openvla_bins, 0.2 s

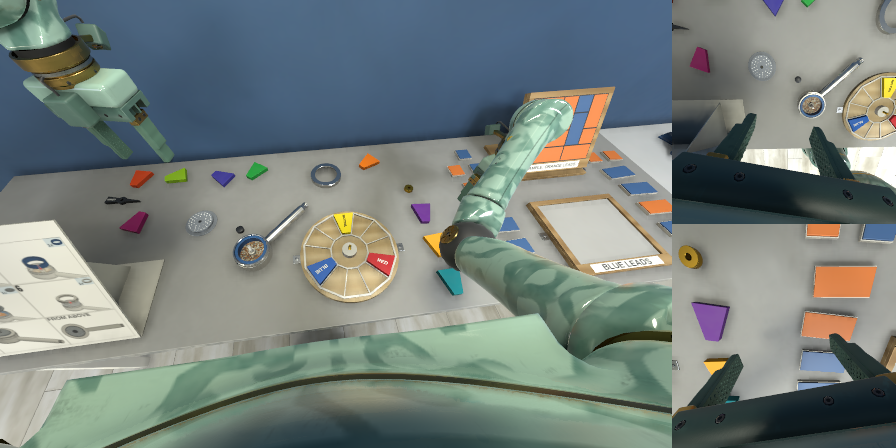R 395 -91 614, 0 52 85, 91 -35 21, 110. L -330 -124 385, 1 53 85, 99 9 -7, 68. Base. Camera 1394, 0 -53 -85

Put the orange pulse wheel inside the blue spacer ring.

128 128 128 128 128 128 255 122 126 130 128 127 128 158 128 128 128
